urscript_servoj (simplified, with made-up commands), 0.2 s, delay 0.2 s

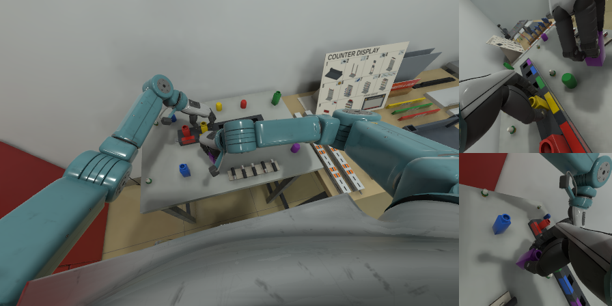R joints 61 30 -82 123 26 -79 60, 401 -24 80, 0 -1 -100, 87 50 0, 21, tips 15 28 124, 22 63 125, 4 64 126. L joints 59 -1 -38 53 62 -77 -61, 549 -16 58, -1 -2 -100, -2 100 -2, 26, tips 15 -26 124, 21 -66 126, 4 -67 125. Torso joints 313. Base. Camera 131 -16 551, 48 -12 -87, -25 -97 0
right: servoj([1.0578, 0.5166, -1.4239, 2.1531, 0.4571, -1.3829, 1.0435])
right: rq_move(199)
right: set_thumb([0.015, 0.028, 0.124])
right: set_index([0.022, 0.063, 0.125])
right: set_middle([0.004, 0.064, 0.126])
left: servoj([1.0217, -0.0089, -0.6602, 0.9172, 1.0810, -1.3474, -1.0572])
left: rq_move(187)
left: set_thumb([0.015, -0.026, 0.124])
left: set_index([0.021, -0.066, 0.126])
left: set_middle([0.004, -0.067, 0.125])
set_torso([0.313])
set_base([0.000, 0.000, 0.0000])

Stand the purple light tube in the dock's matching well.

right: servoj([1.2406, 0.8278, -1.4046, 1.9649, 1.0767, -0.9087, 0.2491])
right: rq_move(239)
right: set_thumb([0.016, 0.044, 0.119])
right: set_index([0.021, 0.054, 0.122])
right: set_middle([0.004, 0.058, 0.123])
left: servoj([1.0276, -0.0040, -0.6583, 0.9393, 1.0837, -1.3653, -1.0437])
left: rq_move(121)
left: set_thumb([0.015, -0.014, 0.124])
left: set_index([0.021, -0.080, 0.125])
left: set_middle([0.004, -0.080, 0.125])
set_base([0.000, 0.000, -0.0001])
